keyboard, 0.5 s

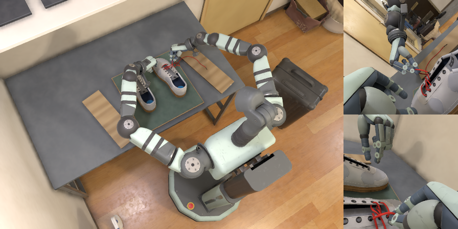R 89 1384 821, -29 85 -44, -93 -15 33, 0, tips 12 35 105, 14 43 105, 6 37 56, -8 35 50. L -8 1340 748, 20 96 21, -59 29 -75, 9, tips 12 -24 105, 13 -55 106, 5 -36 62, -8 -34 55. Base. Camera 2260, 6 94 35, 100 -6 0

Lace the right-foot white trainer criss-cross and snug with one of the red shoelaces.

R> d4 f8 w2 i17 e3 j3 L> x1
